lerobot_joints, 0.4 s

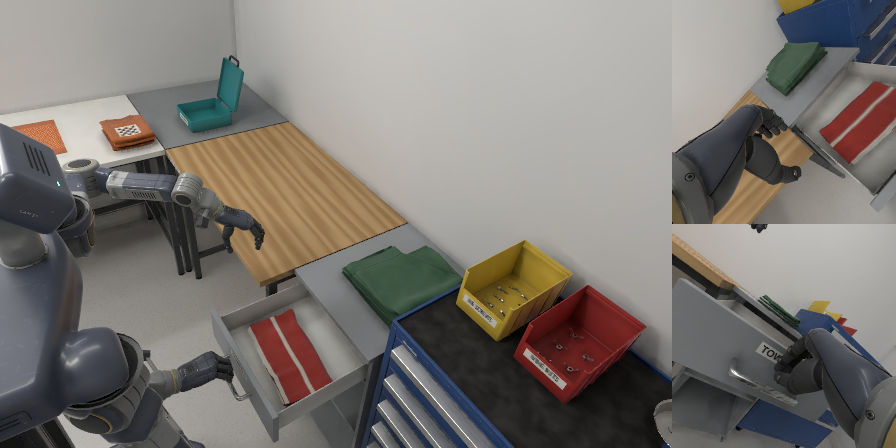R joints 38 19 -140 90 -61 -98 108, 328 7 752, 64 -2 -77, 77 -3 64, 0, tips 15 38 124, 21 51 125, 4 51 126, -13 51 121, -28 54 109. L joints 71 81 -88 112 67 -55 27, 490 224 958, 7 -8 -99, -94 32 -9, 62, tips 15 -8 125, 21 -85 126, 4 -86 125, -12 -87 121, -28 -88 109. Torso joints 555. Base. Camera 134 -700 1857, 46 63 -63, 84 -54 8
{"right_j1.pos": 38.0, "right_j2.pos": 19.5, "right_j3.pos": -139.9, "right_j4.pos": 89.6, "right_j5.pos": -61.4, "right_j6.pos": -98.0, "right_j7.pos": 107.8, "right_grip.pos": 0, "right_thumb_x.pos": 15.5, "right_thumb_y.pos": 38.3, "right_thumb_z.pos": 124.3, "right_index_x.pos": 21.2, "right_index_y.pos": 50.6, "right_index_z.pos": 125.3, "right_middle_x.pos": 4.3, "right_middle_y.pos": 50.6, "right_middle_z.pos": 125.5, "right_ring_x.pos": -12.6, "right_ring_y.pos": 51.4, "right_ring_z.pos": 121.3, "right_little_x.pos": -28.0, "right_little_y.pos": 53.5, "right_little_z.pos": 109.4, "left_j1.pos": 71.2, "left_j2.pos": 80.5, "left_j3.pos": -88.4, "left_j4.pos": 111.9, "left_j5.pos": 66.9, "left_j6.pos": -55.1, "left_j7.pos": 26.6, "left_grip.pos": 65, "left_thumb_x.pos": 15.0, "left_thumb_y.pos": -8.3, "left_thumb_z.pos": 124.7, "left_index_x.pos": 21.2, "left_index_y.pos": -85.1, "left_index_z.pos": 125.5, "left_middle_x.pos": 4.0, "left_middle_y.pos": -85.5, "left_middle_z.pos": 125.4, "left_ring_x.pos": -12.0, "left_ring_y.pos": -86.6, "left_ring_z.pos": 121.4, "left_little_x.pos": -27.6, "left_little_y.pos": -88.1, "left_little_z.pos": 109.0, "t1.pos": 554.9, "forward.pos": 0.0, "left.pos": 0.0, "turn_left.pos": 0.0}

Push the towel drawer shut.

{"right_j1.pos": 38.0, "right_j2.pos": 19.3, "right_j3.pos": -138.9, "right_j4.pos": 88.5, "right_j5.pos": -61.3, "right_j6.pos": -96.6, "right_j7.pos": 108.3, "right_grip.pos": 0, "right_thumb_x.pos": 17.8, "right_thumb_y.pos": 61.0, "right_thumb_z.pos": 115.5, "right_index_x.pos": 19.8, "right_index_y.pos": 38.9, "right_index_z.pos": 120.5, "right_middle_x.pos": 4.3, "right_middle_y.pos": 44.3, "right_middle_z.pos": 122.5, "right_ring_x.pos": -12.6, "right_ring_y.pos": 51.0, "right_ring_z.pos": 121.4, "right_little_x.pos": -27.8, "right_little_y.pos": 54.3, "right_little_z.pos": 109.4, "left_j1.pos": 71.3, "left_j2.pos": 80.5, "left_j3.pos": -88.4, "left_j4.pos": 111.9, "left_j5.pos": 66.9, "left_j6.pos": -55.1, "left_j7.pos": 26.6, "left_grip.pos": 65, "left_thumb_x.pos": 15.1, "left_thumb_y.pos": -7.9, "left_thumb_z.pos": 124.8, "left_index_x.pos": 21.2, "left_index_y.pos": -85.2, "left_index_z.pos": 125.5, "left_middle_x.pos": 4.0, "left_middle_y.pos": -85.2, "left_middle_z.pos": 125.4, "left_ring_x.pos": -12.0, "left_ring_y.pos": -86.4, "left_ring_z.pos": 121.4, "left_little_x.pos": -27.6, "left_little_y.pos": -88.2, "left_little_z.pos": 109.0, "t1.pos": 554.9, "forward.pos": 0.0, "left.pos": 0.1, "turn_left.pos": 0.0}
